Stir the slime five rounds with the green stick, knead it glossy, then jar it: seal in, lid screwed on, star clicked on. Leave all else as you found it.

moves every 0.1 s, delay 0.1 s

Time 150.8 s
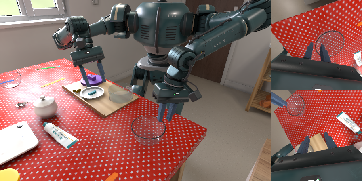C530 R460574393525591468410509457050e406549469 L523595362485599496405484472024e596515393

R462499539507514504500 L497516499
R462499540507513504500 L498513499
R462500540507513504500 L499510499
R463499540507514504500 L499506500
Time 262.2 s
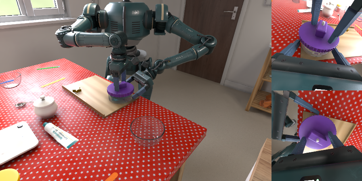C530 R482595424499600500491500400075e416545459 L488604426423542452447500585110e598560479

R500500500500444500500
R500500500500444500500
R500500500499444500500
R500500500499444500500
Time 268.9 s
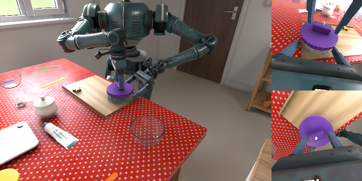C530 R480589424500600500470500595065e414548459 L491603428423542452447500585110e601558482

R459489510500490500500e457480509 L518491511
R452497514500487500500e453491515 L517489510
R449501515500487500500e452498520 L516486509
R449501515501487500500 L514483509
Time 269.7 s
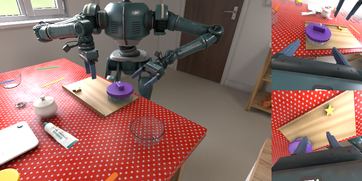C530 R440586436501600500439501579064e376543478 L503593435423542452447501585110e611546492

R458501512500489501500 L500500500
R467501510500492501500
R482501506
R494500502501499500500
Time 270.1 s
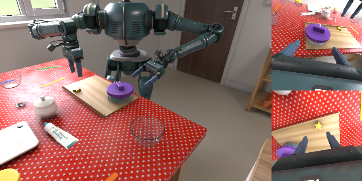C530 R424586440500600500428500569064e367542488 L503592435423542452447500585110e611546492

R500500500
R500500500500500500500
hold
hold
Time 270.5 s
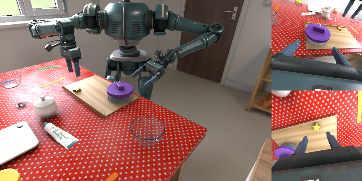C530 R423586441500600500428500569064e367542488 L503592435423542452447501585110e611546492

hold
R499513499500500500492
R498526499500499500500
R497538498
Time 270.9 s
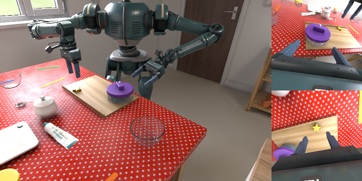C530 R423591440500600500427500569056e366544489 L503592435423542452447501585110e611546492

R497541498
R498538499
R499530500
R500520500
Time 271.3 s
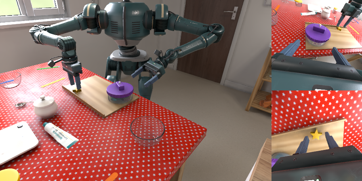C530 R422607440500600501427500568056e367550490 L503592435423542452447501585110e611546492

R500512500
R500505500500499501500
hold
hold
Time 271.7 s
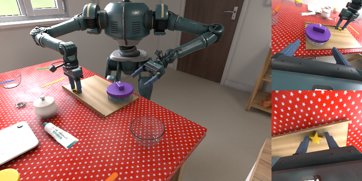C530 R422610440499600500427499568056e367551490 L503592435423542452447501585110e611546492

R500500500500500500460
R500500500500500500460
R500500500500500500460
R500500500500500500460
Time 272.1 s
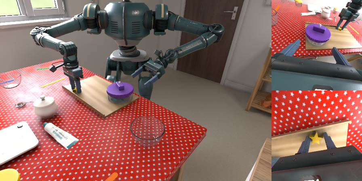C530 R422610440499600500427499568039e367551490 L503592435423542452447501585110e611546492

R500500500500500500461
hold
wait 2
R500486500
R500471500
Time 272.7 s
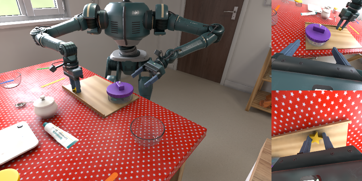C530 R422608440499600501427499568038e367551490 L503593435423542452447500585110e611546492

R502458499e498483497
R506454499e501481493
R517460497e508484485
R529471495500500500500
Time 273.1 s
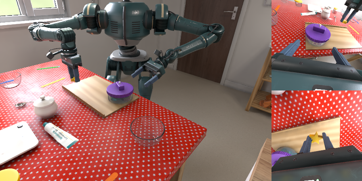C530 R425590439500600500427500568038e368543487 L503592435423542452447501585110e611546492

R541484492
R550493490
R554498489
R555498489
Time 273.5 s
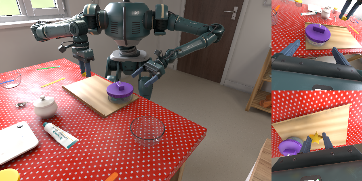C530 R445586436499600500427499568038e382543473 L503592435423542452447501585110e611546492

R556498490499500499500
R556498490
R555498490
R553498490
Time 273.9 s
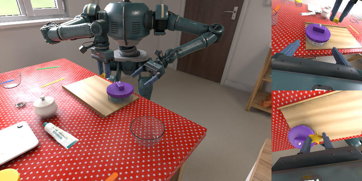C530 R468585431500600500427500568038e401542462 L503592435423542452447501585110e611547492

R546499491
R536499493
R520499496
hold
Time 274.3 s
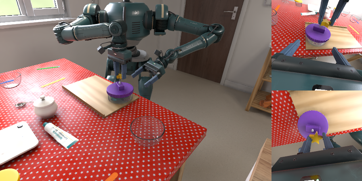C530 R484585428500600500427500568038e416541458 L503592435423542452447501585110e611547492

hold
hold
R498501497
R495503493
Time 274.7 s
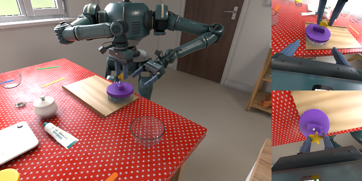C530 R483585428500600499427500568038e416541458 L503592435423542452447501585110e611547492

R492505490
R492506490
R494506492
R497506496
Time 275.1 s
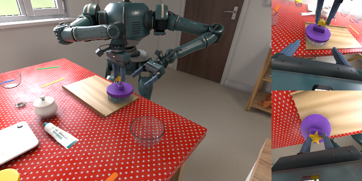C530 R480587424500600500427500568038e414542458 L503592435423542452447501585110e611546492

R499507499
R500507500
R500505500
R500504500
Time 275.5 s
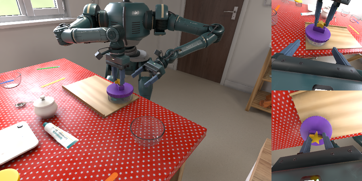C530 R480590424500600500427500568038e414543459 L503592435423542452447501585110e611546492

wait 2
R500503500
R500505500
R500508500
R500510500
R500512500501500500500
R500513500
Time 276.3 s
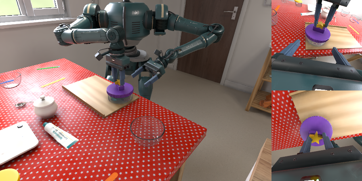C530 R480590424500600499427501568038e414544459 L503592436423542452447501585110e611546492

R500513500
hold
R500511500
R500508500
R500504500
R500500500
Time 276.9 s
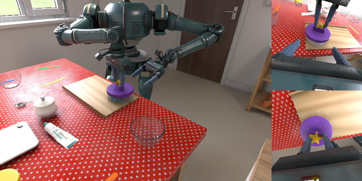C530 R480590424500600500427500568038e414544459 L503592435423542452447501585110e611547492

R500497500
R500495500
hold
hold
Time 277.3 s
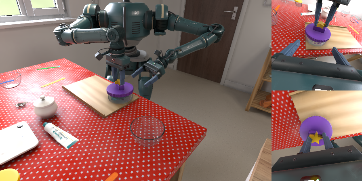C530 R480589424500600500427500568038e414543458 L503592435423542452447501585110e611546492

hold
R500502500
R500505500
hold
R500502500500500500520
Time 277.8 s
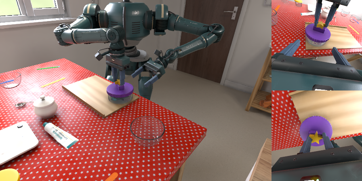C530 R480590424500600500427500568038e415543459 L503592435423542452447501585110e611546492

hold
R500501500
hold
R500498500
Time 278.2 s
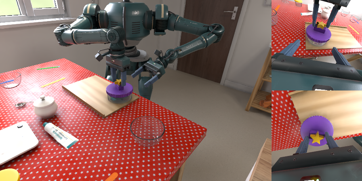C530 R480591424500600500427500568058e414544459 L503592435423542452447501585110e611546492

R500488500
R499477501
R496467505
R492463510e489476501
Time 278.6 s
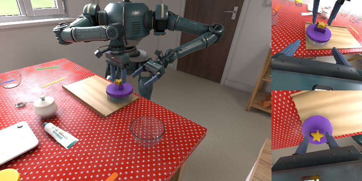C530 R480584424500600500427500568058e414540458 L503592435423542452447501585110e611546492

R485465517e481473504
R480470522e472473508
R479477523e473477509
R483483519e479485508
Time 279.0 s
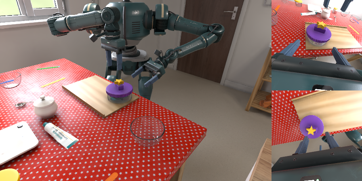C530 R473570432500600499427501568058e404529461 L503592435423542452447501585110e611546492

R490491511e488492505
hold
R500500501
hold
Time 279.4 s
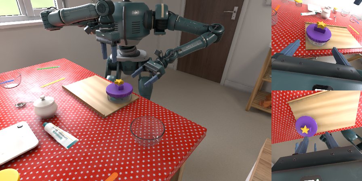C530 R470567436500600500427500568058e401526462 L503592435423542452447501585110e611546492

hold
hold
hold
hold
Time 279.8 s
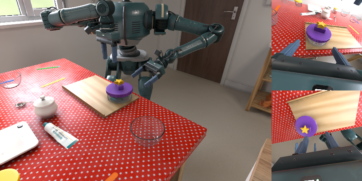C530 R470567436500600500427500568058e401526462 L503592435423542452447501585110e611546492

hold
hold
hold
hold
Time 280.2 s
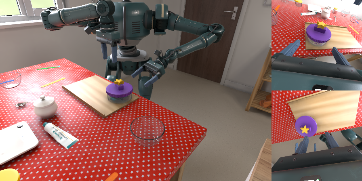C530 R470567436500600500427500568058e401527462 L503592435423542452447501585110e611546492

done
